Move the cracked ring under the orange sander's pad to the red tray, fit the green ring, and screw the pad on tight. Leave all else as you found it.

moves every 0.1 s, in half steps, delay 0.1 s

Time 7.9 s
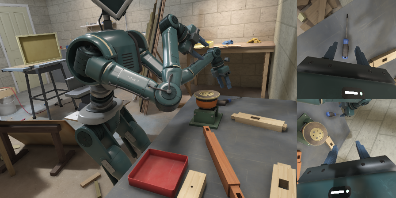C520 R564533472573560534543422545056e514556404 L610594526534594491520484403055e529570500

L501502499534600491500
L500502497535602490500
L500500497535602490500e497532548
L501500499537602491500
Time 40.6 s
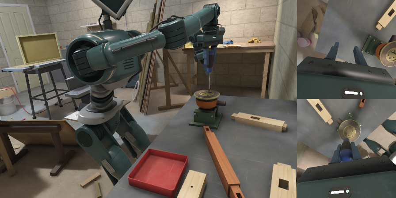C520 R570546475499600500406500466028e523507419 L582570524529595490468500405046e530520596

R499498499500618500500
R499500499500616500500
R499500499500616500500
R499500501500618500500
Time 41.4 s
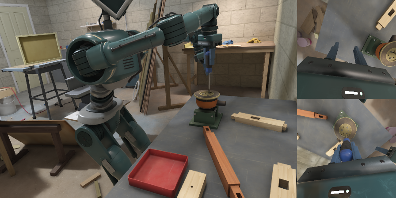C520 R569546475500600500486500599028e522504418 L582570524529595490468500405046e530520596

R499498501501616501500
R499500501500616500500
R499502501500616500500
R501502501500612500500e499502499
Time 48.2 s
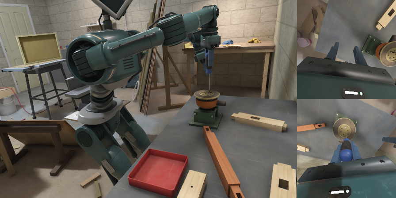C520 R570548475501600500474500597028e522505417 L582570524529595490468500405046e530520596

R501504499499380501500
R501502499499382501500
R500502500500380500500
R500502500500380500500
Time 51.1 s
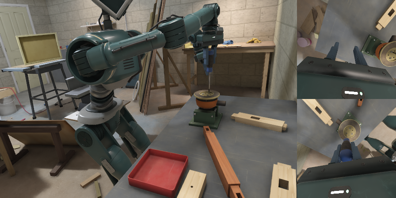C520 R570546475500600500401500484028e523506418 L582570524529595490468500405046e530520596

R500500500500616500500
R500500500501616501500
R497500500500618500500
R499498499500618500500
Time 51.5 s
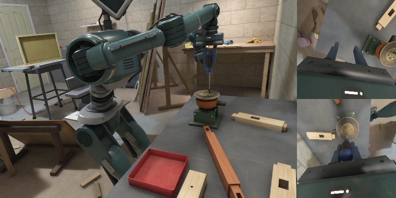C520 R570546475500600500422500562028e522505418 L582570524529595490468500405046e530520596

R499498501500616500500
R499500501501616501500
R499500501501616501500
R500500500500618500500
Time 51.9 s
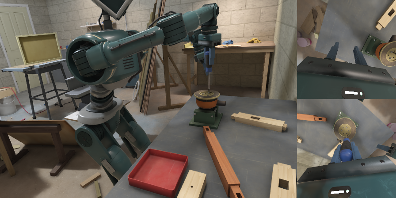C520 R569546475500600500483500599028e522504418 L582570524529595490468500405046e530520596

R500500500500616500500
R499500501500618500500
R500500500501618501500
R500500503501616501500
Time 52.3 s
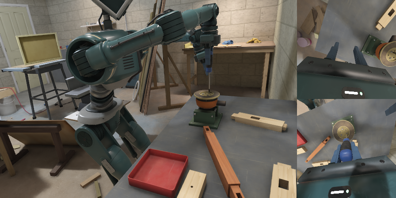C520 R569546475500600500570500572028e521501418 L582570524529595490468500405046e530520596

R501502501501612501500e500498503
R501508501500586500500
R500512500499550501500
R499508499499482501500
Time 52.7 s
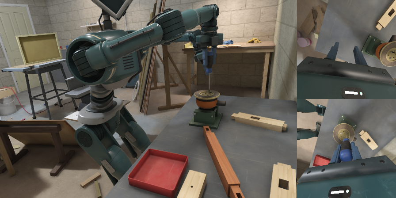C520 R570547475500600500598500519028e521501418 L582570524529595490468500405046e530520596

R497504500500422500500
R499504499500390500500
R499504499499382501500
R499504499499380501500
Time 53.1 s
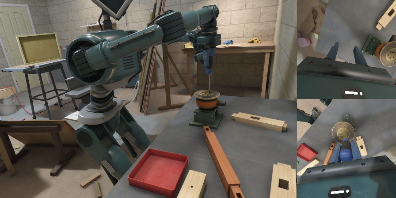C520 R569547475501600500574499568028e522502418 L582570524529595490468500405046e530520596

R499504499499380501500
R499504499499382501500
R500504497499382501500
R500504497499382501500
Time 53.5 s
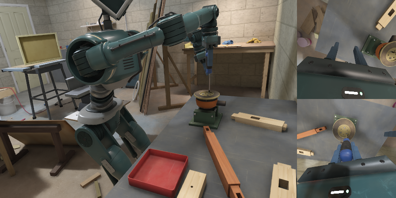C520 R570547475501600500488500599028e522505418 L582570524529595490468500405046e530520596

R500502497499382501500
R500502500499382501500
R500504500499380501500
R500502500499382501500
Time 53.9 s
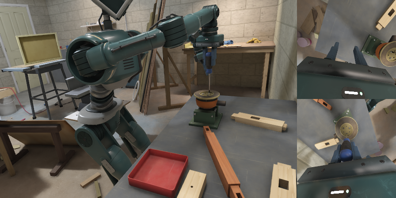C520 R570547475500600500424500565028e523506418 L582570524529595490468500405046e530520596

R500502500500384500500
R500502500500384500500
R500502500499384501500
R499502501499382501500
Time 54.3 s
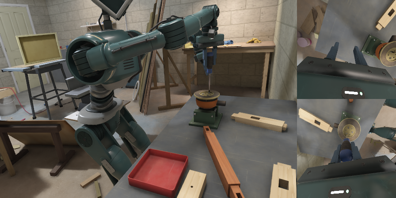C520 R570547475501600500403501478028e523507418 L582570524529595490468500405046e530520596

R499502501499382501500
R499502501500382500500
R499502501499384501500
R499502501499384501500
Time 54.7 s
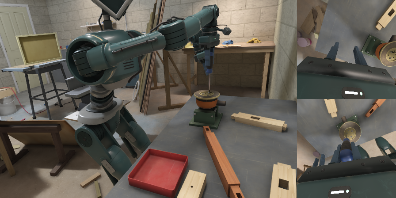C520 R570547475501600500452500412028e523508418 L582570524529595490468500405046e530520596

R499502501499392501500
R499502501501428501500
hold
hold
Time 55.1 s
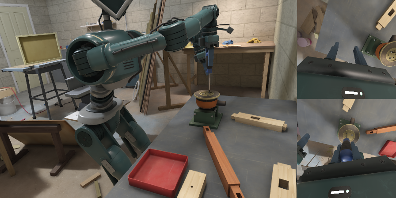C520 R570547475501600500502500400028e523509419 L582570524529595490468500405046e530520596

R499502501500500503500
hold
hold
R499496501
R500488500501508501500
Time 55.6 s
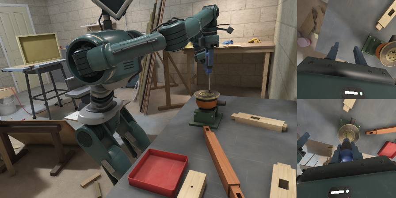C520 R570547475501600500503500400028e523509419 L582570524529595490468500405046e530520596

R500488500501548501500
R500494497501590501500
R500500497500612500500
R501500499500616500500
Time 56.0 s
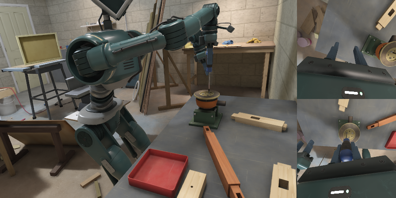C520 R570546475500600500461500408028e523508419 L582570524529595490468500405046e530520596

R500498500500616500500
R500498500500616500500
R500500497500616500500
R500500497500616500500
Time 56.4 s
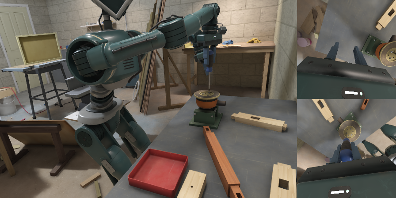C520 R570546475500600500410500457028e523507419 L582570524529595490468500405046e530520596

R499500499500616500500
R497500500501618501500
R497500500501618501500
R499500499500616500500
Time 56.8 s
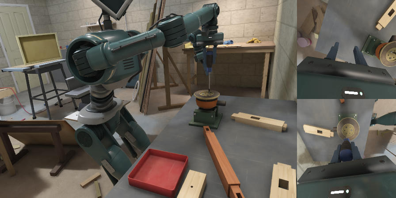C520 R570546475500600500408500538028e523505418 L582570524529595490468500405046e530520596

R500498500500616500500
R499498501500616500500
R499500501500618500500
R500502500500618500500
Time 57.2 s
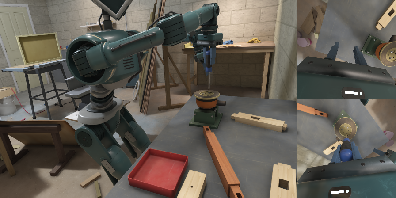C520 R569546475500600500466500594028e522504418 L582570524529595490468500405046e530520596

R500500500501616501500
R499498501501616501500
R500498503500616500500
R500500503499616501500
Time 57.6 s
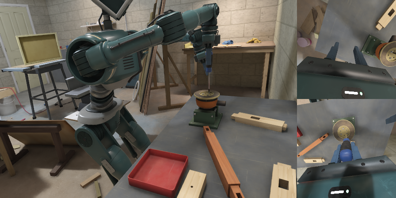C520 R569546475500600501557499582028e521501418 L582570524529595490468500405046e530520596

R500502500499616501500
R500502500500612500500
R500508500501586499500
R500512500500548500500
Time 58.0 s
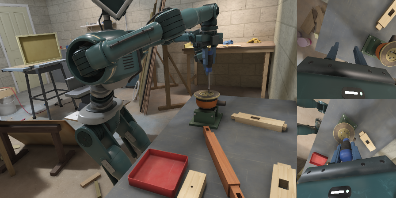C520 R569546475500600500599500517028e521500418 L582570524529595490468500405046e530520596

R500510500501482501500
R499504499499422501500
R499504499499390501500
R499504499499382501500
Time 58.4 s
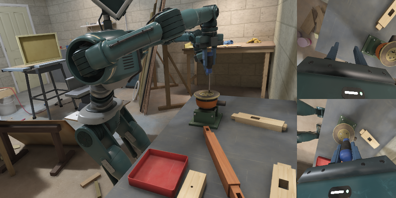C520 R570547475501600500596499529028e521500418 L582570524529595490468500405046e530520596

R499504499499380501500
R499504499499380501500
R499504499499380501500
R499504499499380501500
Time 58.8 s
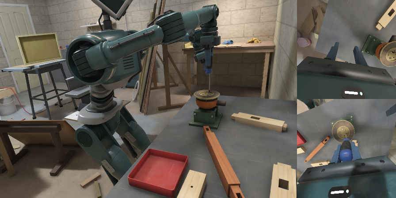C520 R570547475501600500534500594028e522503418 L582570524529595490468500405046e530520596

R499504499499380501500
R499504499499380501500
R501504499500380500500
R501502499499380501500
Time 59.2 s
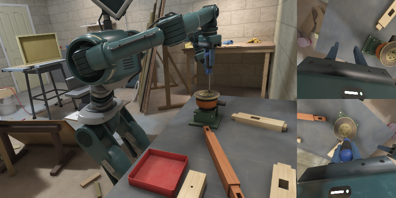C520 R570547475501600500452500588028e522505418 L582570524529595490468500405046e530520596

R501502499499380501500
R500502500500382500500
R500502500500384500500
R500502500500382500500
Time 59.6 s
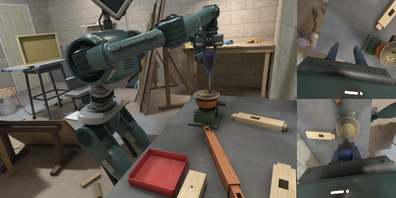C520 R570547475500600501403500522028e523507418 L582570524529595490468500405046e530520596

R500502503499384501500
R500502503497382500500
R499502501500384500500
R499502501500382500500
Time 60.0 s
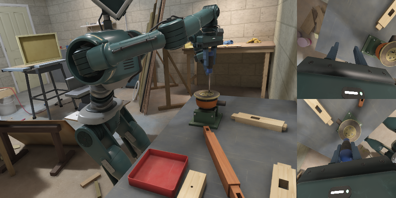C520 R570547475500600500418500443028e523508418 L582570524529595490468500405046e530520596

R499502501500384500500
R500502503499390501500
R499502501499430501500
R500502500501472501500
